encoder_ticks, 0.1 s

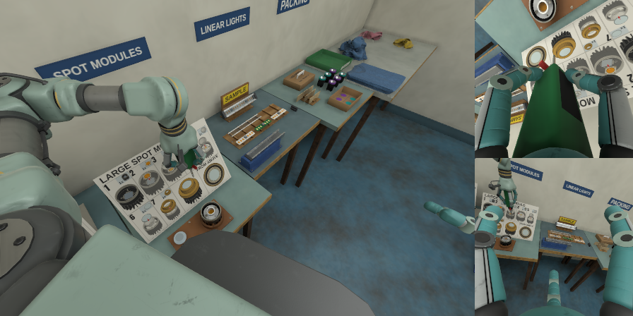R joints 16 29 31 132 -105 102 -130, 386 -218 485, 43 90 -8, 87 -44 -22, 142, tips 0 -82 147, 71 41 147, -71 41 147. L joints 83 69 -85 137 115 -114 85, 369 328 306, 14 10 -99, -93 34 -10, 41, tips 0 26 146, 24 -12 146, -28 -16 146. Torso joints 486. Base. Head 25 50. Camera 95 33 757, 58 27 -77, 42 -91 0
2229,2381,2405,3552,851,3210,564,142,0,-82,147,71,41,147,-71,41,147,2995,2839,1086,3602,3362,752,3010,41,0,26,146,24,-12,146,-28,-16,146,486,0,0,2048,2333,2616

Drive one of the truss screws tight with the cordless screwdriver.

2228,2381,2406,3552,852,3210,564,142,0,-82,147,71,41,147,-71,41,147,2905,2753,1073,3571,3301,807,2904,26,0,5,135,-2,2,132,0,3,131,486,0,0,2048,2333,2616
